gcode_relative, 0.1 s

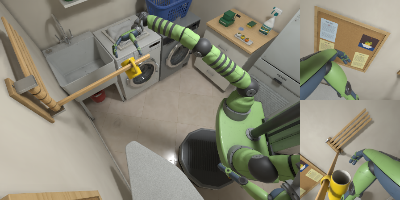R 790 -208 1414, -25 92 -30, 96 27 4, 115, tips 15 -24 142, 23 106 144, 6 106 144. L 407 379 1542, 73 -23 -64, -36 -93 -9, 118, tips 15 27 141, 23 -110 144, 6 -110 144. Camera 570 398 2012, 9 -49 -87, -99 -15 -1

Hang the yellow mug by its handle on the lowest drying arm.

T1 G91 G1 X-3.9 Y-12.8 Z3.8 A0.9 B-3.3 C1.0 S118.1
